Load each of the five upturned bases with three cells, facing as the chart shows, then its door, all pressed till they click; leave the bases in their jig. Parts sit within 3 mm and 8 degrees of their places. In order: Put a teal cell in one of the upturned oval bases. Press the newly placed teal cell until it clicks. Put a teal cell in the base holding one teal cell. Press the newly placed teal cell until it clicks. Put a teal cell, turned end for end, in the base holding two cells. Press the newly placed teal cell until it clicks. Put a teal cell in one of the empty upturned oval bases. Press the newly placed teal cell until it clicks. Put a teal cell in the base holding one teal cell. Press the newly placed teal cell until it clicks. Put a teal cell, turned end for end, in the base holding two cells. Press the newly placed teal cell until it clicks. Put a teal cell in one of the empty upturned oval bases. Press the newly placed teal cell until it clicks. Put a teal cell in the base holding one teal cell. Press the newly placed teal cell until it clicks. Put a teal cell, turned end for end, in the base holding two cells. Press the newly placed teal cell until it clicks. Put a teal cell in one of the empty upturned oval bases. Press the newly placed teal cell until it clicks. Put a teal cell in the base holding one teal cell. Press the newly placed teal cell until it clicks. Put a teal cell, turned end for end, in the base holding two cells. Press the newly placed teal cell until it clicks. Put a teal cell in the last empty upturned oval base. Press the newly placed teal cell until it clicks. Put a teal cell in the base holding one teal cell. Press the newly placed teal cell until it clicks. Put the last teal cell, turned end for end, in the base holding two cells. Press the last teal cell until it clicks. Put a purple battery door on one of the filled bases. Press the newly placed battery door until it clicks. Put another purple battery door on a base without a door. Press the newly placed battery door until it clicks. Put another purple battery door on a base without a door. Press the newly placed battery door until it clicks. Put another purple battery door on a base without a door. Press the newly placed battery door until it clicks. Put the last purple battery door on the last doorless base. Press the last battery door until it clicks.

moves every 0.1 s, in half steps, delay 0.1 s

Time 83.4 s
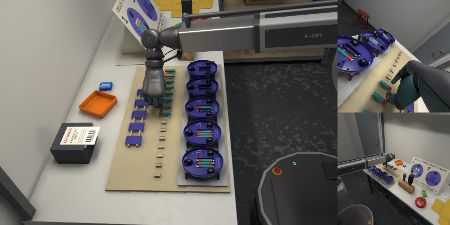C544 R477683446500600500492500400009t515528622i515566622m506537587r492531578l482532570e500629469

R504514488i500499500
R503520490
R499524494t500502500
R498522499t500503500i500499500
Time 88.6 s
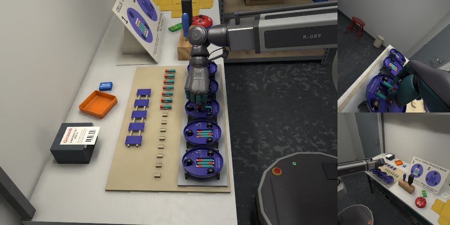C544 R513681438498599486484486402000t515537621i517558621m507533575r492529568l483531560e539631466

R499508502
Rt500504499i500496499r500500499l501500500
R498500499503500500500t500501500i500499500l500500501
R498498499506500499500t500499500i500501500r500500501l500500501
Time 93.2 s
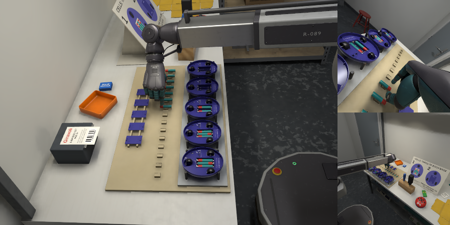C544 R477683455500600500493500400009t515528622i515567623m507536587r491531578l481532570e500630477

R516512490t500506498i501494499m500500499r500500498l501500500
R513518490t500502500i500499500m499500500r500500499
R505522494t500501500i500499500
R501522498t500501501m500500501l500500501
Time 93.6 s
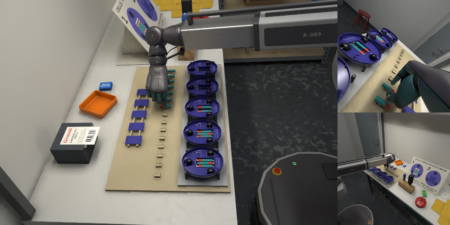C544 R480686453500600500492500400004t515531622i516564622m506536586r491531578l482532570e502633475

R499518502t500503499m501500500
R499510502t501508498i501494499m501499497r500499497l501500498
Rt500502500i500498500m500500499r500500499l501501500
Rt500504499i501495499m500499498r500499498l501500499
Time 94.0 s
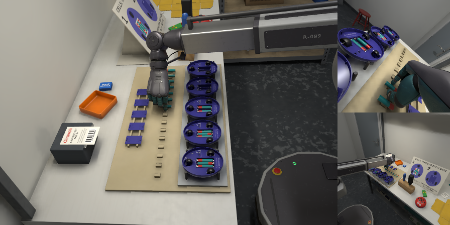C544 R480690453500600500492500400000t516536621i516561622m507536585r491531577l482532569e502635475

Rt500504499i501494499m500498496r500499496l501499497
hold
Rt500505499m500498496r500499496l502499496
Rt500506499i501494499m500499496r500499496l502500496
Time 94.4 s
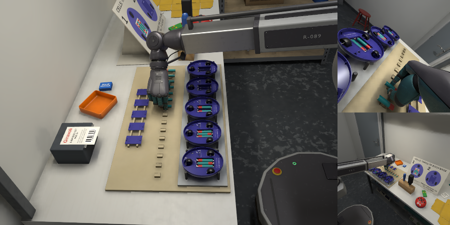C544 R480689453500600500492500400000t516537621i516559622m507534582r491530574l482531566e502635475

Rm500499496r500499496
Rt501506498m500499496r500499496l501500497
R500500500m500500496r500500496
R500492500
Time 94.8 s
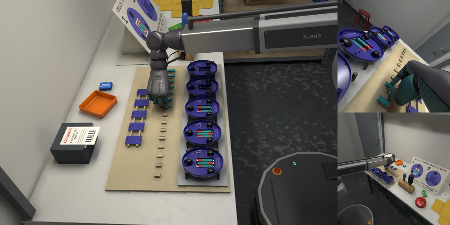C544 R480689453500600500492500400000t515537621i517559622m507533576r492529569l483531561e502635475

R497484500500504500500
R492476494500524500500m500500499r500500497
R487474485500548500500
R488472480500570500500
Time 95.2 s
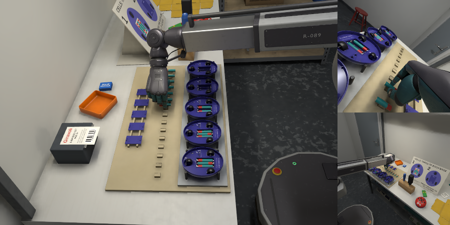C544 R479685452500600500480500402000t515537621i517558622m507533574r492529568l483531560e506631473

R493472479500586500500
R501474483500592500500
R504476488502594501500
R513480493502594501500
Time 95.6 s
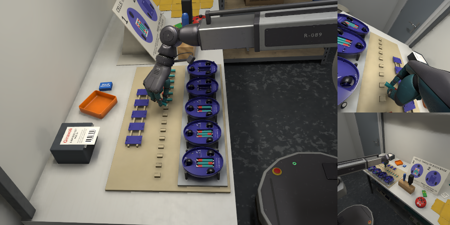C544 R478680448502600500425501434000t515537621i517558622m507533574r492529568l483531560e522625462

R521482499500594503500
R529484502502594504500
R536486503503594502500
R543488503503594500500
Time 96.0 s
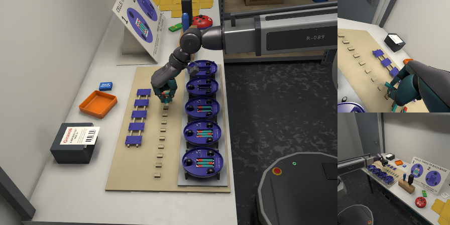C544 R483676447501600499400501499000t516537621i517558622m507533574r492529568l483531560e537623447

R550490504503594500500
R559492503503596500500
R564494499503596500500
R569498496503594500500
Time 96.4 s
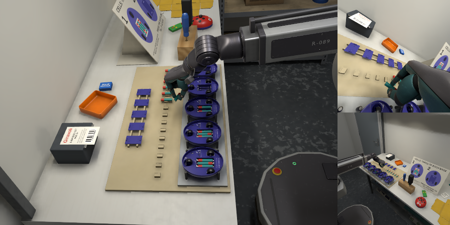C544 R497674447500600498430501572000t516537621i517558622m507533574r492529568l483531560e544621432

R572500493503592500500t501507498
R567504489504588498500
R558508487502578497500
R543510488501560496500
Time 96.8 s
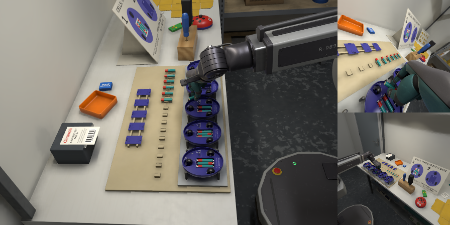C544 R511675445499600500481500598000t516537622i517558622m507533574r492529568l483531560e544622422

R527508491501542496500
R512506497500524497500
R503502500
hold
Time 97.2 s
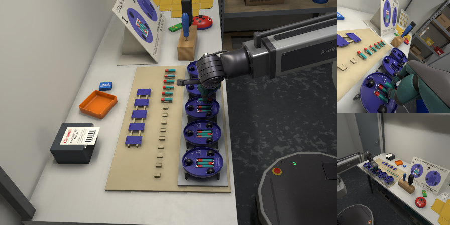C544 R516676443499600500508500600000t516537622i517558622m507533574r492529568l483531560e542623420

hold
R499502502
hold
Rt502507497i500496499
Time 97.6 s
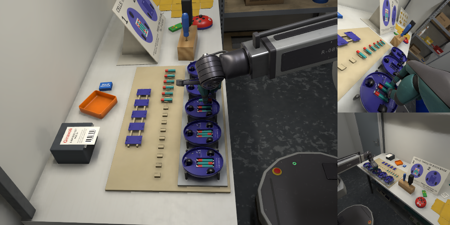C544 R516676443500600500508500600000t516537622i517558622m507533574r492529568l483531560e542623420

hold
hold
R497508498496504499500
R493516492492508501500
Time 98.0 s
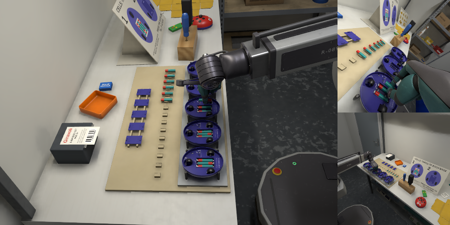C544 R516677442500600498510502599000t516538621i516559622m507533574r492529568l483531560e541623420

R494522495492508501500
R497524498493506499500
R498520499
R497514500497500500500
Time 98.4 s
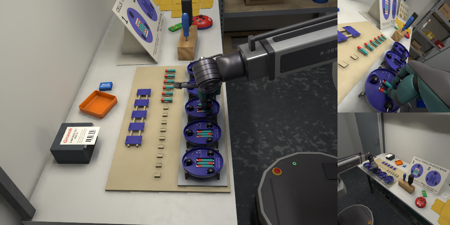C544 R515682441500600494514506599000t516538621i516559622m507533574r492529568l483531560e540626420

R499508502
Rt500505498i500497499
R499500502t500502500i500499500r500500499l501500500
R499498502t500499500i500499500r500499500l500499500
